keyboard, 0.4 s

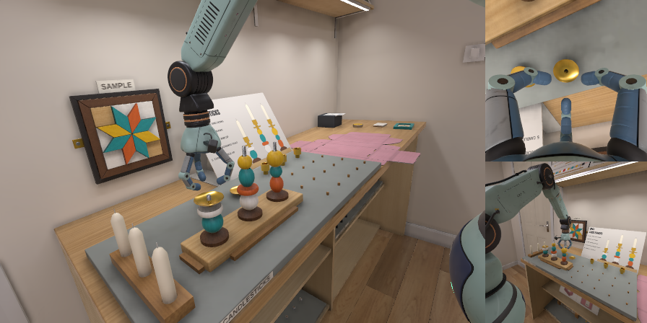R -111 230 550, 1 100 -1, -100 1 6, 50, tips 0 -33 134, 28 17 134, -28 16 134. Base. Camera 1109, -3 31 95, 100 9 0

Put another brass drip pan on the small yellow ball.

> f25 s1
